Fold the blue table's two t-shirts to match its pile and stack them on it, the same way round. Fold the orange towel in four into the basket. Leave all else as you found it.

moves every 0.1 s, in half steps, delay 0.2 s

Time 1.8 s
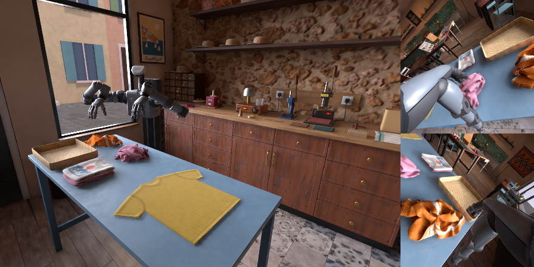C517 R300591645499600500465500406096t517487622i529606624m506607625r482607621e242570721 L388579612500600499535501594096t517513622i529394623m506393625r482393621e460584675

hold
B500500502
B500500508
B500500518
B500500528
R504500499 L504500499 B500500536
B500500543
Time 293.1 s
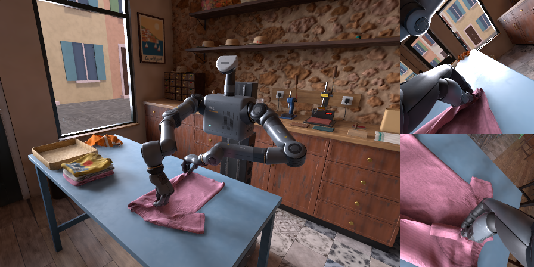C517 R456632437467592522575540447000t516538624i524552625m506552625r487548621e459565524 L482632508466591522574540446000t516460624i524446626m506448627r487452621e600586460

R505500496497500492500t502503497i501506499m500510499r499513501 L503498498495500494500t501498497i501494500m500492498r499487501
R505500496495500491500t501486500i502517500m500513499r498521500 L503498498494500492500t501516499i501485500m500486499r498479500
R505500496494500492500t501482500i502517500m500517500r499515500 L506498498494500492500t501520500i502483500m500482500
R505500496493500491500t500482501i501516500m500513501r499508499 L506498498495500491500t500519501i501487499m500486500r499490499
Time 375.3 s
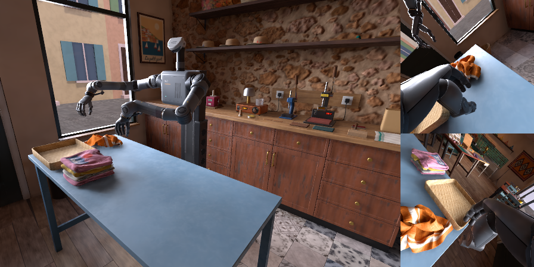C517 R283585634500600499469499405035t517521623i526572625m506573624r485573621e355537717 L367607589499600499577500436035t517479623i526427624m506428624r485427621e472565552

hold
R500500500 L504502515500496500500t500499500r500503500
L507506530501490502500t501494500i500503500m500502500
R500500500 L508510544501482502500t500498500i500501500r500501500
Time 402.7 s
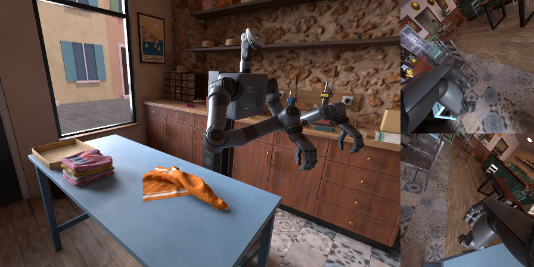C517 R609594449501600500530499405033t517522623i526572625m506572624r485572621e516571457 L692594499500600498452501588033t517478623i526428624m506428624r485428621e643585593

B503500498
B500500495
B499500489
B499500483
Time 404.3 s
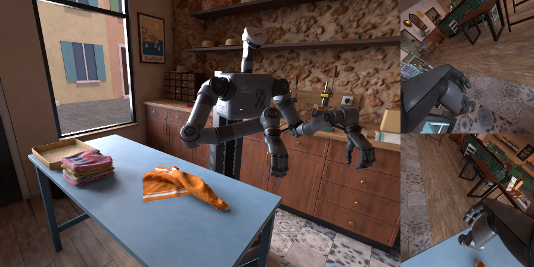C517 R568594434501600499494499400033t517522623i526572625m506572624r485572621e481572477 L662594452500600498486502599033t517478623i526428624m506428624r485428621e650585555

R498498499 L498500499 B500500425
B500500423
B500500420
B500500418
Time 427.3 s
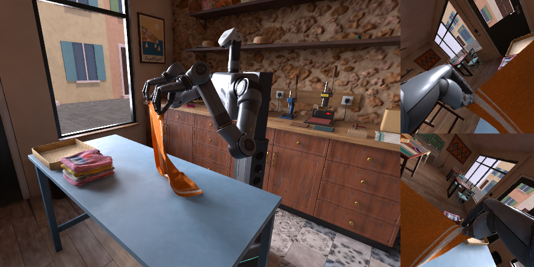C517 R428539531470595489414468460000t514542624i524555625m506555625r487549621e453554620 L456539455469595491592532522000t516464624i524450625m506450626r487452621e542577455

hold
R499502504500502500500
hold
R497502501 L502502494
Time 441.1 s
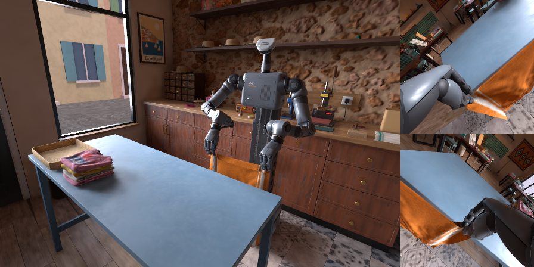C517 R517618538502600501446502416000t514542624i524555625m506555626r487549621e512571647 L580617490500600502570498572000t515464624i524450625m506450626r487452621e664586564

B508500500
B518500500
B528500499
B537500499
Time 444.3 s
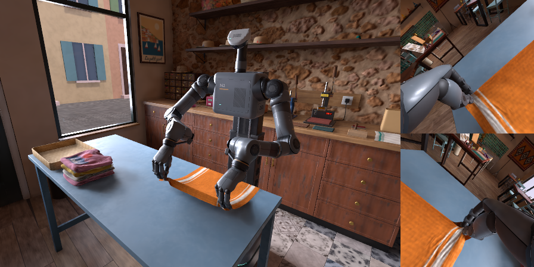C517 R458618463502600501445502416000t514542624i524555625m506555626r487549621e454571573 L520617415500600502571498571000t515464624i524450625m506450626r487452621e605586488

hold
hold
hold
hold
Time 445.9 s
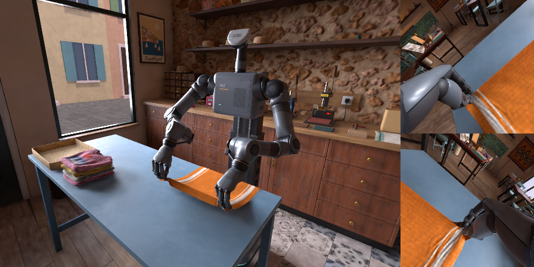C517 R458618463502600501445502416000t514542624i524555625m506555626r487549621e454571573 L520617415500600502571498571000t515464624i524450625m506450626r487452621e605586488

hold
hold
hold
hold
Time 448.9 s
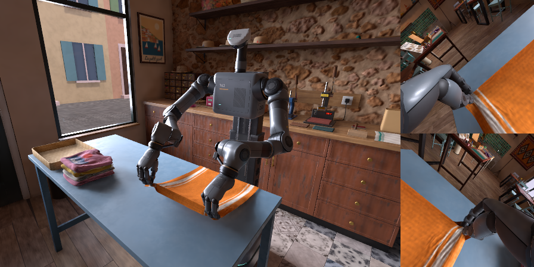C517 R442615445504600504446505416000t514542624i524555625m506555626r487549621e456563554 L504614396502600505570495571000t515464624i524450625m506450626r487452621e585577472

R463470453 L466468453
R468458459500500500500 L469458461500500500500
R471450467 L474450467
R476444473 L481444472
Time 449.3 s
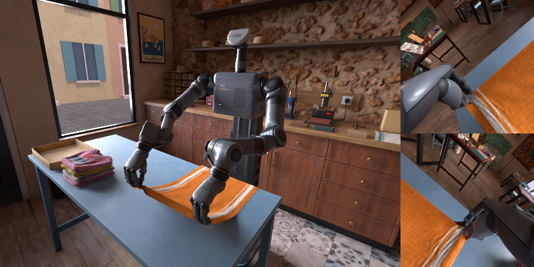C517 R433609434504600504446506416000t514542624i524555625m506555626r487549621e459555542 L496608386502600505570495571000t515464624i524450625m506450626r487452621e574567465

R485438481497500502500e492464483 L487438480497500502500
R490432487495500504500 L493436488495500504500
R492430496494500505500 L497434492494500505500
R496434498494500505500 L499434496494500505500
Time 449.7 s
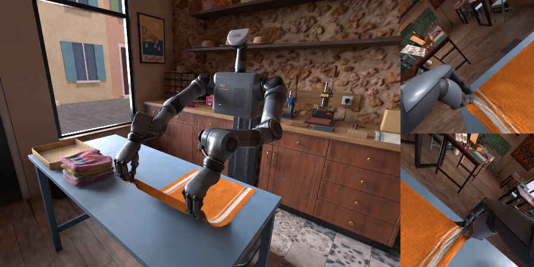C517 R430598430503600503446504416000t514542624i524555625m506555626r487549621e458548538 L493596382501600504570497571000t515464624i524450625m506450626r487452621e570560462

R497448500495500504500 L500446497495500504500
R498462501497500502500 L502462499497500502500
R498478501 L502482499
hold
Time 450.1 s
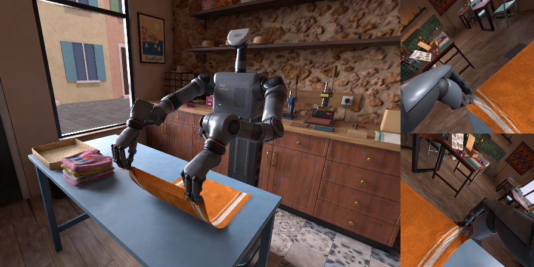C517 R429585429500600499446499416000t514542624i524555625m506555626r487549621e455545539 L493584381498600500570501571000t515464624i524450625m506450626r487452621e571559460

hold
R498502501
hold
hold
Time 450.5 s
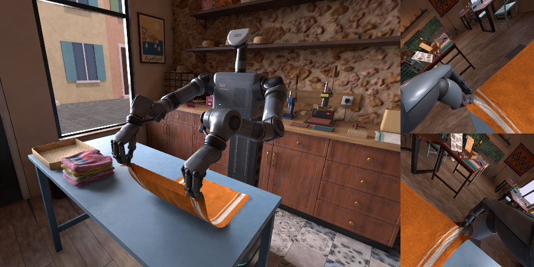C517 R429583429500600498446499416000t514542624i524555625m506555626r487549621e455545539 L492582381497600500570502571000t515464624i524450625m506450626r487452621e571558460

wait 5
R508500514498500501500 L513500513
R518498529497500502500 L524498527497500500500
R530496548498500504500 L535496541495500504500
R537494560497500505500 L546494553495498504500
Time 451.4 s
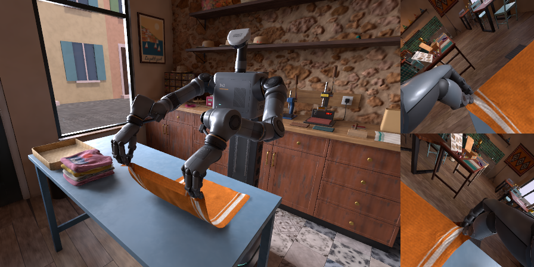C517 R431583431499600497446497416000t514542624i524555625m506555626r487549621e453547543 L495582383497600499570503571000t515464624i524450625m506450626r487452621e574562461

R539496563495500504500 L550496557495500504500
R539500563495500504500e477528564 L550500557495500504500
R539504563495500504500 L552504556497500502500
R538506564495500504500 L550506555497500502500
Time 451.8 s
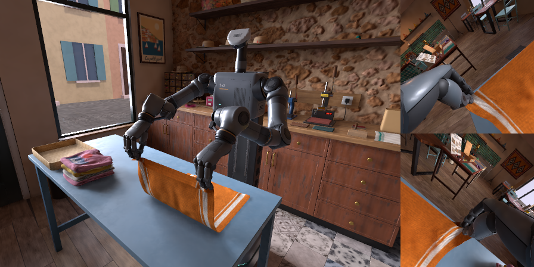C517 R439582442496600494446493416000t514542624i524555625m506555626r487549621e448554556 L503581394494600495570508571000t515464624i524450625m506450626r487452621e587573468

R538508564497500505500 L552506556495500504500
R539512566497500505500 L550510557494500505500
R539514566495502507500 L550514557494500505500
R538516564494502505500 L549516556495500504500
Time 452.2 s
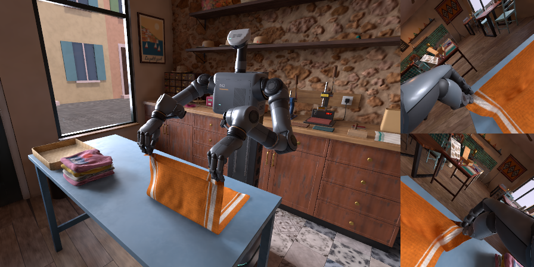C517 R449584456493599489447487416000t514542624i524555625m506555626r487549621e446561569 L514582408490599490569514571000t515464624i524450625m506450626r487452621e598581478

R537520563495500504500e501518560 L550518555494498502500
R535526561497500505500e503514559 L549522553492498503500
R534532560495502507500e507518558 L546528553494500505500
R531536559495502507500 L545534551494500505500
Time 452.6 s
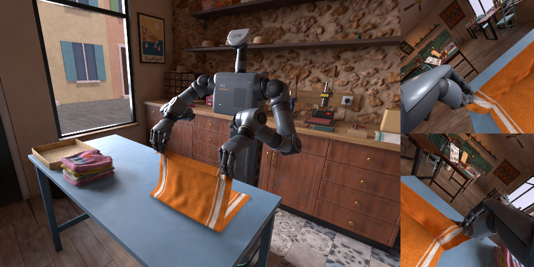C517 R458587469489598484448480417000t514542624i524556625m506555626r487549621e447565581 L523586420486598485568520570000t515464624i524450625m506450626r487452621e610587491

R530542558495500507500 L544540547495500504500
R529546553497500505500 L542546544494500502500
R527550550497502505500 L541550542492500503500
R524554550495502507500 L539552540494500505500
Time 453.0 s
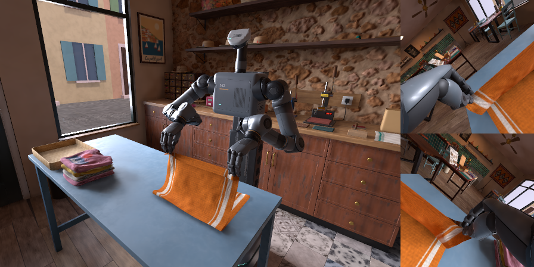C517 R466595480486597479448474418000t514542624i524556625m506555626r487549621e450570593 L531594431482597481568526569000t515464624i524450625m506450626r487452621e621589508

R524558547495500507500 L537556537494498505500
R522560544495500507500e518508549 L534558534492498503500
R516564540495502507500e519506544 L532562531492500503500
R514568537495502507500e522508541 L529564528492500503500
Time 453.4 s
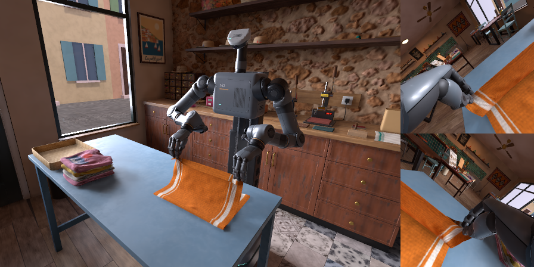C517 R472605488482595475449469420000t514542624i524556625m506555626r487549621e455573603 L536604439478595477566532568000t515464624i524450625m506450626r487452621e628587526

R513570533495500507500e524508537 L529568523492500503500
R512572531495500507500e522510531 L527570522494500505500
R509572528494502505500e521510524 L525570519494498505500
R507572525494502505500 L521570514492498503500
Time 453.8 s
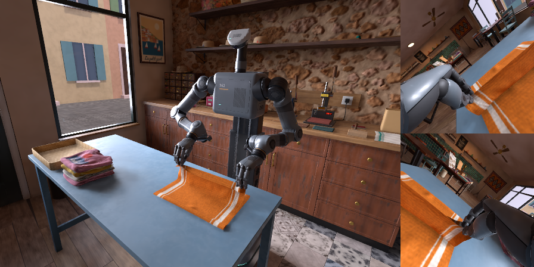C517 R476619495478593470451463421000t514542624i524556625m506555626r487549621e461576610 L541618445475593472565537566000t515464624i524450625m506450626r487452621e631584540

R503560520497500505500 L516558510
R498544514498500504500 L515542506496500501500
R496526508 L511524501
L510510497
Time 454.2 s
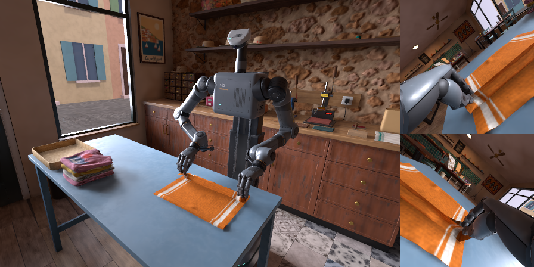C517 R479633498476591466452458423000t514542624i524556625m506555626r487549621e465578612 L543632449472591469563542565000t515464624i524450625m506450626r487452621e628583546

hold
hold
R490486503503502500500 L504484492500500497500
R486464498504502499500 L500462487502500496500
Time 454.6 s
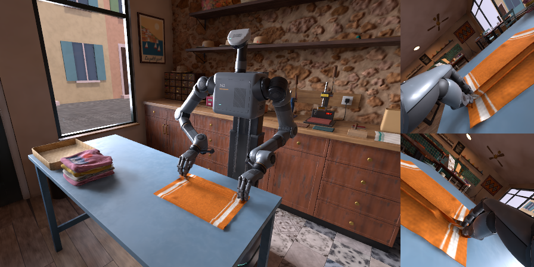C517 R479633498476591465452458423000t514542624i524556625m506555626r487549621e465578612 L544633449471590468563543565000t515464624i524450625m506450626r487452621e628583547

R480442488506500498500e475484494 L496440478503500495500
R475426481508500497500e468480485 L489426470505500493500
R470422475508500497500e467480478 L484420464507500492500
R467424470509500495500e468482469 L481422459507500492500
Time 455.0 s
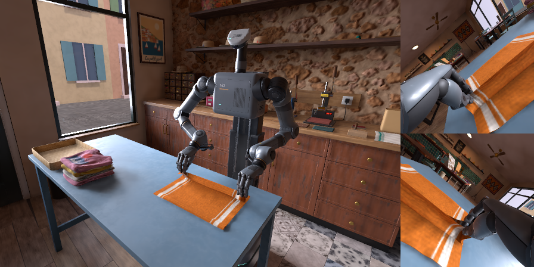C517 R477624496478592468451461422000t514542624i524556625m506555626r487549621e461576611 L542623446473592470564540566000t515464624i524450625m506450626r487452621e630584540

R464426464511502494500e469482461 L477426454507500492500
R461430460511502494500e469482453 L476428450508500491500
R456436453509500495500e468480446 L471434444508498491500
R454442447510500497500 L465442439508498491500
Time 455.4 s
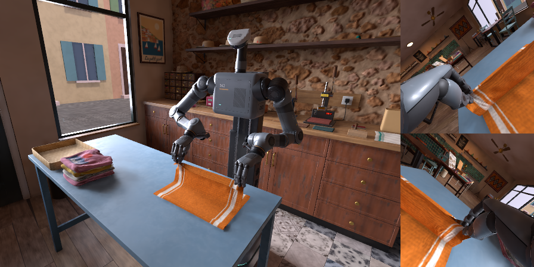C517 R471607488482595474449468420000t514542624i524556625m506555626r487549621e454573602 L536606439477594476566533567000t515464624i524450625m506450626r487452621e627588522

R450450443511500494500 L461448434508500491500
R447456440511500494500 L461454431507500492500
R446462438509500495500 L459462428507500492500
R448468437508502497500 L457468429507500492500
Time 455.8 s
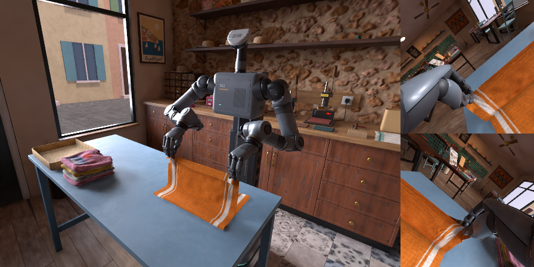C517 R461595474487597481448477418000t515542624i524556625m506555626r487549621e449569588 L526593425483597483568524570000t515464624i524450625m506450626r487452621e615589500

R456478448506502498500e488474449 L466476440505500493500
R467486465503500498500 L479486458
R489498496 L500498487
R507508525500500503500 L521506517497498500500
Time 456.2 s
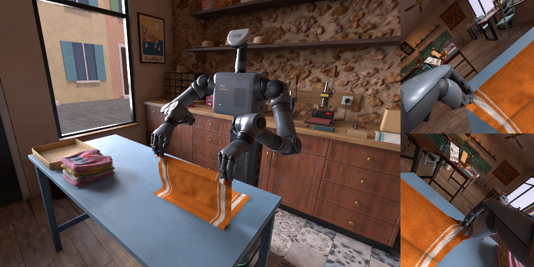C517 R453590462490598485447482417000t515542624i524556625m506555626r487549621e447564576 L517588413487598488569518570000t515464624i524450625m506450626r487452621e605585485

R523516548497502505500 L535514538494498502500
R531524559494502505500 L543524548494500505500
R533534561495500507500 L547532550494500505500
R532538557495500507500 L545536548492500503500
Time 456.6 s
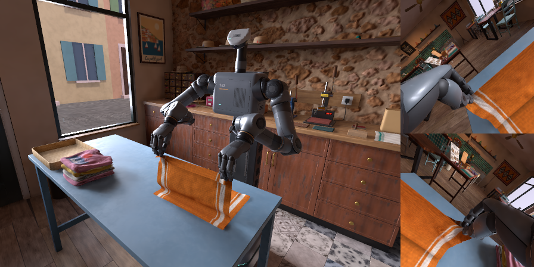C517 R458592470488598482447479418000t515542624i524556625m506555626r487549621e448567583 L522591420485598485568521570000t515464624i524450625m506450626r487452621e611588493

R530544555495502507500e514516557 L544542547492500503500
R528548555493502508500e514512557 L542546544494498505500
R525552551493500508500 L541550539492498506500
R523558548493500508500 L538554536491500505500
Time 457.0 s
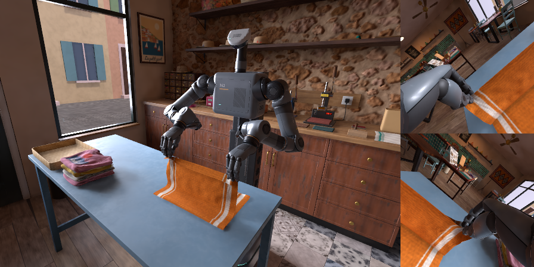C517 R465600479485596478448473419000t515542624i524556625m506555626r487549621e452571595 L529598429481596480567527569000t515464624i524450625m506450626r487452621e621589511

R521564542495502507500 L536560533491500505500
R517566538495502507500 L532564528491500505500
R514568534493502508500 L530566525492498503500
R514570534493502508500e522508534 L529568523492498503500
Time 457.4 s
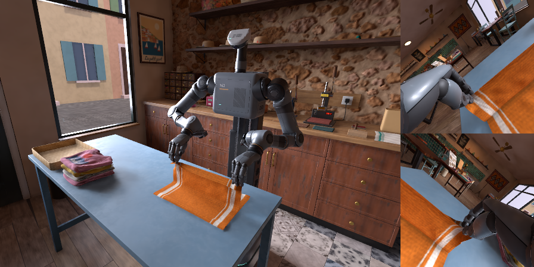C517 R471613489480594472450466421000t515542624i524556625m506555626r487549621e457575605 L536612439476594474566535567000t515464624i524450625m506450626r487452621e628587528

R510572533494500505500 L526568520492500503500
R508570529495500504500 L525568519494500502500
R506560523498502504500 L520558512495500504500
R501544517498502504500 L515542506
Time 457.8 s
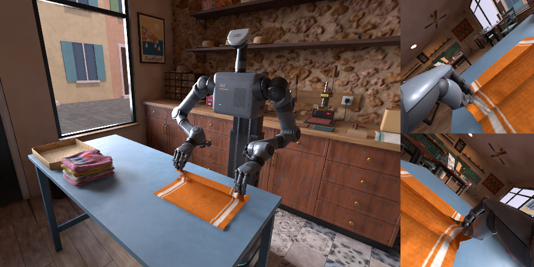C517 R475626494477592467451460422000t515542624i524556625m506555626r487549621e463577610 L539624443473592470564540565000t515464624i524450625m506450626r487452621e628585540

R496526511 L513522500
R493512508 L510508497
hold
hold
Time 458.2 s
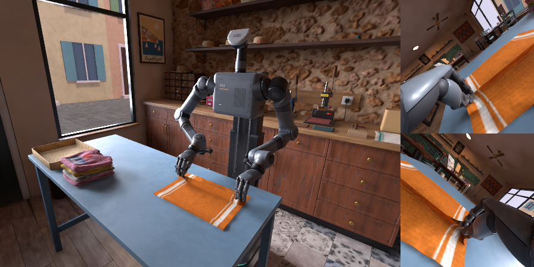C517 R477633496476591465452458423000t515542624i524556625m506555626r487549621e465579611 L540631445471591469563542565000t515464624i524450625m506450626r487452621e627585542

R500502516503500500500 L518502506
R507502525 L528502519500498497500
R509504528504502499500 L531502524
R509504531e497492515 L531500524502500496500
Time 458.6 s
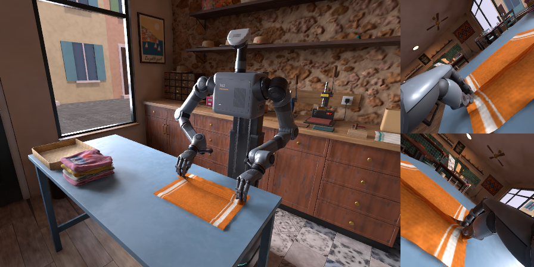C517 R479633498476591466452459423000t515542624i524556625m506555626r487549621e465578613 L543631448472591469563542565000t515463624i524450625m506450626r487452621e628584545

R508504529506502501500 L530502522
R505504526 L529504521502500496500
R502504519503500500500 L521502511
L514500502
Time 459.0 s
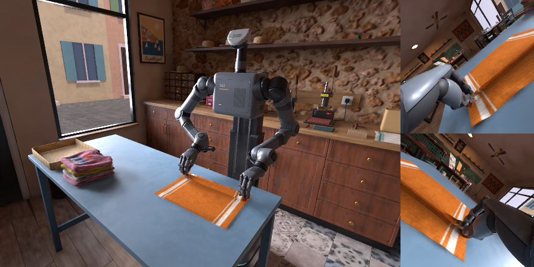C517 R482633502477592468451461422000t515542624i524556625m506555626r487549621e466578615 L547632453473592471564540566000t515464624i524450625m506450626r487452621e632580550

L510502497
hold
Rt507534482 Lt506464482
R492504509503502500500t505523489i499488495m500493496r500505500 L510502497502500496500t505474488i499512494m500506495r500495500
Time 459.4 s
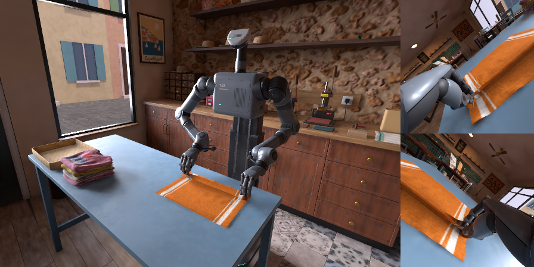C517 R482633503478592468451461422000t515542624i524556625m506555626r487549621e466577616 L547632454473592471564540566000t515464624i524450625m506450626r487452621e632579550

R493504511506502498500t503500497i500503498m500505498r499510500 L512502499503500495500t502496497i501494500m500491498r499490500
R496504511510500497500t502483500i501512499m500514499r498519500 L513502500505500493500t501512499i502483500m500485499r498481500
R500502510509500495500t500480500i501513500m500513499r499514500 L512502503507500492500t501516500i502483500m500481500r499486500
R506500508509500493500m500510500r499508499 L505500506508500491500t500516501i501485499m500487500
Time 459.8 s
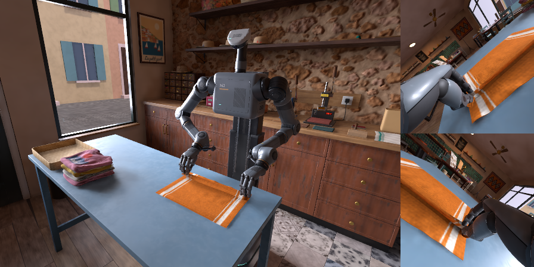C517 R481633505479594472450466420012t517535623i525563624m506564624r486562621e465577616 L549632454477594474565535567011t517466622i525439625m506439625r486438621e634579549

R505502506509500493500t500493500r499506500 L503500508509500493500t500507501i501494500m500494500r499494500
R505500506509500493500i500501500m500501500 L505500506509500493500t500501501m500499500
R507500505509500493500r500503500 L505500506509500493500
R505500503506500495500 L504500505508500494500t500499500
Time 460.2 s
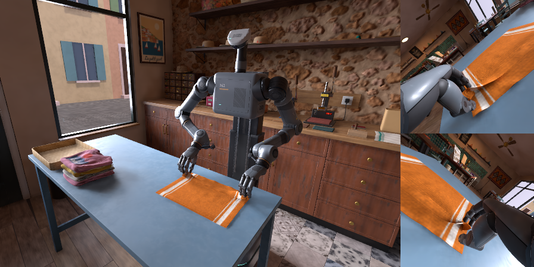C517 R483634506485597479448474418031t517523623i526570625m506570624r485570621e465576616 L551632456482596480567527569031t517477624i526430625m506429625r485430621e636579547

R504500505505500496500 L502502503505500496500
R505500509505500496500 L505500506503500498500
R508500514505500496500 L508500514505500496500
R516502520505500496500 L516500523505500496500
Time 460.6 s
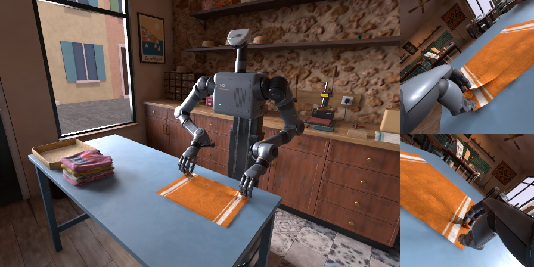C517 R484634508488598483448479417031t517523623i526570625m506570624r485570621e464576617 L552632457485598484568522570030t517476624i526430625m506429625r485430621e637578545

R521502527506500495500 L521500527506500495500
R523502530506500495500 L522502528508502494500
R523500530506500495500e500492513 L523502530508502494500
R521502530509500495500 L522502528506500495500
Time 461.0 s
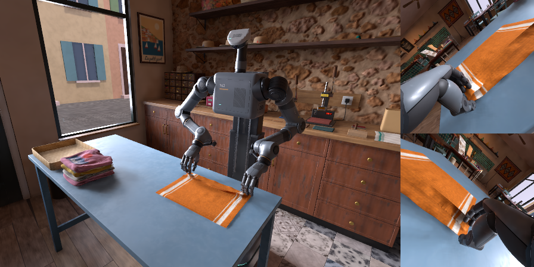C517 R488634513491599486447484417031t517523623i526570625m506570624r485570621e465575620 L556633463489599488569516571030t517476624i526430625m506429625r485430621e640575548

R519502528508500494500 L521502527506500495500
R516502523506500495500 L519502524506500495500
R514496517505500496500 L514496517506500495500
R507476512509500493500 L510476510511500491500
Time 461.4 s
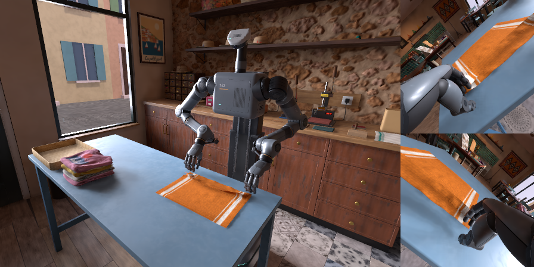C517 R492634519495600492446490416031t517523623i526570625m506570624r485570621e466574622 L561633469492599493569510571030t517476624i526430625m506429625r485430621e643570551

R502458509516500488500 L507458505516500488500
R500460503513498490500 L502460499513500490500
R498474497506498495500 L499472496506500495500
R498480497505500496500 L496478495503500498500e517496466
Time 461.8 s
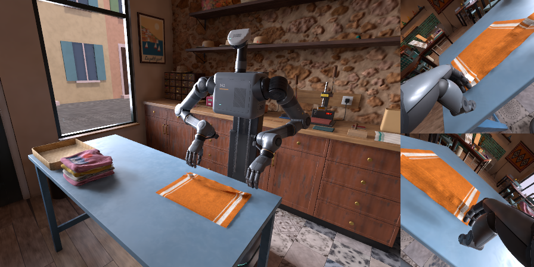C517 R493628522501600500446501416031t517523623i526570625m506570624r485570621e464572622 L562626470499600502570499572030t517476624i526430625m506429625r485430621e646570546

R498480497 L493480495e556464410
R496480495504500499500 L496482495503502498500e580424353
R494480489504500499500 L497482492505502496500e571396325
R488478481 L488482484e538386318
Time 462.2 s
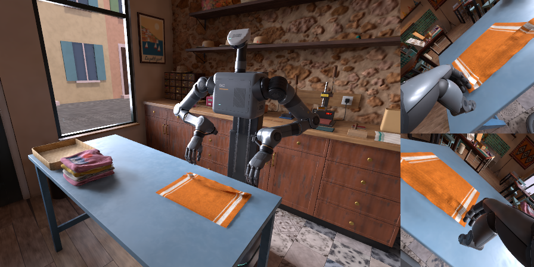C517 R492623521503600503446504416031t517523623i526570625m506570624r485570621e462572621 L561622470501600504570497571030t517476624i526430625m506429625r485430621e657562528

R481478476 L481480476e504384329
R479478473e483498475 L479478473e481394360
R472476464 L473476465500498500500e474444411
R465476456 L468476456
